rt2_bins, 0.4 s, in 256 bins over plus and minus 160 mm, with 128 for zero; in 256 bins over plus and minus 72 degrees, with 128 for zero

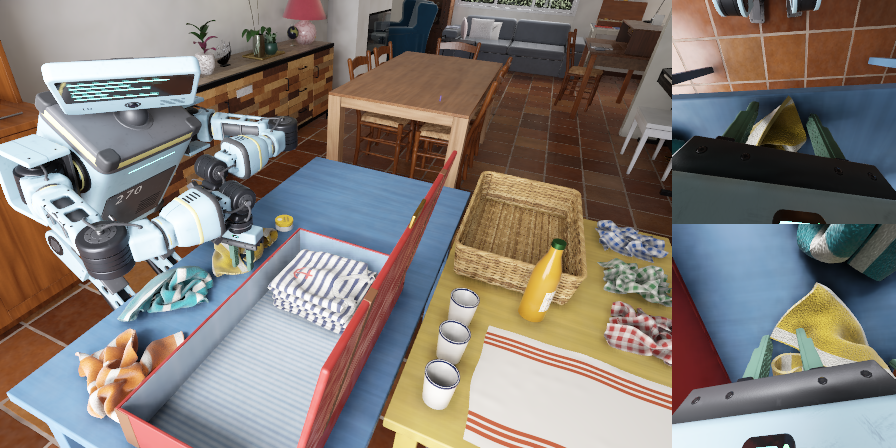R 519 -56 20, 0 0 -100, -99 -14 0, 34. L 361 41 19, 1 -1 -100, 27 96 0, 68. Base. Camera 1113 -774 740, -34 77 -54, 90 43 4

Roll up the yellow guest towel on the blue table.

0 126 128 121 128 128 128 176 128 128 128 128 128 128 98 128 128 128
